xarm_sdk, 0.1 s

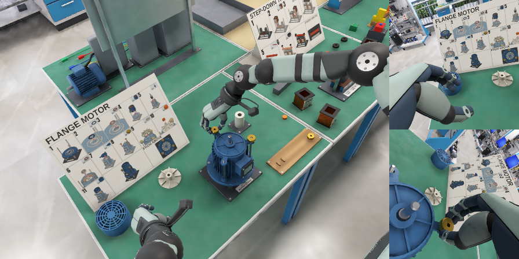R 632 -81 189, 1 0 -100, 48 88 0, 18, tips 12 25 104, 20 55 105, 6 56 105, -9 34 51. L 502 225 229, 22 -46 -86, -90 -43 0, 38, tips 13 -14 104, 20 -65 106, 5 -65 106, -8 -34 56. Base. Camera 179 297 902, 53 -35 -77, -64 -76 -10
right.set_servo_cartesian([631.7, -80.9, 189.3, 179.7, 0.3, 151.1])
right.set_gripper_position(192)
right.move_thumb(11.6, 24.7, 104.1)
right.move_index(19.9, 55.5, 105.0)
right.move_middle(5.6, 55.7, 104.9)
right.move_ring(-8.7, 34.1, 51.4)
left.set_servo_cartesian([502.2, 225.4, 228.8, -179.9, -30.6, -64.4])
left.set_gripper_position(404)
left.move_thumb(12.8, -13.8, 104.5)
left.move_index(20.0, -65.0, 105.6)
left.move_middle(4.8, -64.6, 105.7)
left.move_ring(-8.5, -33.6, 55.5)
base.move(0.0, 0.0, 0.0)

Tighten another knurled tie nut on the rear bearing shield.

right.set_servo_cartesian([631.5, -81.6, 190.5, 179.8, 0.3, 123.1])
right.set_gripper_position(33)
right.move_thumb(14.3, 37.0, 100.8)
right.move_index(18.8, 49.0, 103.2)
right.move_middle(5.3, 48.1, 102.1)
right.move_ring(-8.7, 34.1, 50.5)
left.set_gripper_position(403)
left.move_thumb(12.9, -14.0, 104.5)
left.move_middle(4.8, -64.6, 105.6)
left.move_ring(-8.5, -33.6, 55.6)
